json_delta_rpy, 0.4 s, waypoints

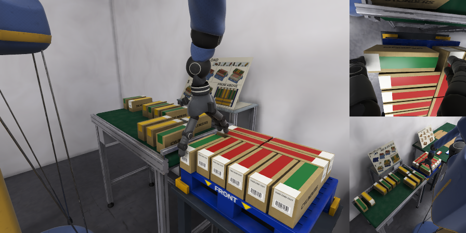R 275 -714 83, 12 -6 -99, 88 -45 14, 152, tips 0 -108 166, 15 106 168, -15 106 168. Base. Camera -343 -879 372, 87 39 -30, 41 -91 -2

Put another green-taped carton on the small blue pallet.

{"arm": {"position": {"x": 16.6, "y": -8.1, "z": 2.1}, "rotation": {"roll": -0.3, "pitch": -0.3, "yaw": 0.0}, "thumb": {"thumb_x": 0.0, "thumb_y": 0.7, "thumb_z": 0.4}, "index": {"index_x": 0.0, "index_y": -0.1, "index_z": 0.1}, "middle": {"middle_x": 0.0, "middle_y": 0.2, "middle_z": -0.1}}}
